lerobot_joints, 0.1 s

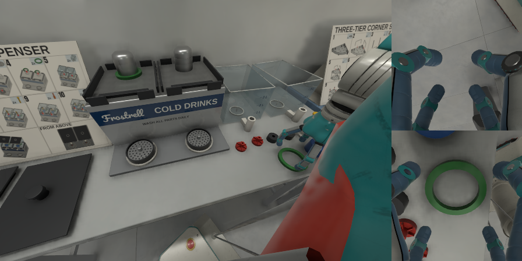R joints 30 94 -103 138 22 -43 -24, 108 -413 786, -1 1 -100, -28 96 1, 96, tips 0 -55 123, 55 0 123, 0 54 123, -54 0 123. L joints 92 105 -121 135 -99 57 -44, 272 428 943, 1 0 -100, 0 -100 0, 45, tips 0 30 123, 29 0 123, 0 -29 123, -29 0 123. Torso joints 502. Base. Head -40 47. Camera 137 -51 1095, 52 -44 -73, -64 -77 0
{"right_j1.pos": 29.8, "right_j2.pos": 94.4, "right_j3.pos": -103.4, "right_j4.pos": 138.1, "right_j5.pos": 21.8, "right_j6.pos": -43.4, "right_j7.pos": -24.3, "right_grip.pos": 76, "right_thumb_x.pos": 0.0, "right_thumb_y.pos": -54.8, "right_thumb_z.pos": 123.2, "right_index_x.pos": 54.6, "right_index_y.pos": 0.0, "right_index_z.pos": 123.2, "right_middle_x.pos": 0.0, "right_middle_y.pos": 54.4, "right_middle_z.pos": 123.2, "right_ring_x.pos": -54.1, "right_ring_y.pos": 0.0, "right_ring_z.pos": 123.2, "left_j1.pos": 92.4, "left_j2.pos": 105.0, "left_j3.pos": -120.9, "left_j4.pos": 134.8, "left_j5.pos": -99.1, "left_j6.pos": 56.6, "left_j7.pos": -44.5, "left_grip.pos": 36, "left_thumb_x.pos": 0.0, "left_thumb_y.pos": 29.6, "left_thumb_z.pos": 123.2, "left_index_x.pos": 29.1, "left_index_y.pos": 0.0, "left_index_z.pos": 122.9, "left_middle_x.pos": 0.0, "left_middle_y.pos": -29.1, "left_middle_z.pos": 122.9, "left_ring_x.pos": -29.1, "left_ring_y.pos": 0.0, "left_ring_z.pos": 122.9, "t1.pos": 501.8, "forward.pos": 0.0, "left.pos": 0.0, "turn_left.pos": 0.0, "pan.pos": -39.7, "tilt.pos": 47.0}

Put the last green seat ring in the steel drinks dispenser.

{"right_j1.pos": 29.4, "right_j2.pos": 93.2, "right_j3.pos": -103.2, "right_j4.pos": 136.7, "right_j5.pos": 21.5, "right_j6.pos": -43.1, "right_j7.pos": -24.0, "right_grip.pos": 76, "right_thumb_x.pos": 0.0, "right_thumb_y.pos": -54.9, "right_thumb_z.pos": 123.2, "right_index_x.pos": 55.1, "right_index_y.pos": 0.0, "right_index_z.pos": 123.1, "right_middle_x.pos": 0.0, "right_middle_y.pos": 54.3, "right_middle_z.pos": 123.1, "right_ring_x.pos": -54.4, "right_ring_y.pos": 0.0, "right_ring_z.pos": 123.1, "left_j1.pos": 92.4, "left_j2.pos": 105.0, "left_j3.pos": -120.9, "left_j4.pos": 134.8, "left_j5.pos": -99.1, "left_j6.pos": 56.6, "left_j7.pos": -44.5, "left_grip.pos": 37, "left_thumb_x.pos": 0.0, "left_thumb_y.pos": 29.5, "left_thumb_z.pos": 123.2, "left_index_x.pos": 29.7, "left_index_y.pos": 0.0, "left_index_z.pos": 122.6, "left_middle_x.pos": 0.0, "left_middle_y.pos": -29.6, "left_middle_z.pos": 122.6, "left_ring_x.pos": -29.6, "left_ring_y.pos": 0.0, "left_ring_z.pos": 122.6, "t1.pos": 501.7, "forward.pos": 0.0, "left.pos": 0.0, "turn_left.pos": 0.0, "pan.pos": -39.7, "tilt.pos": 46.9}
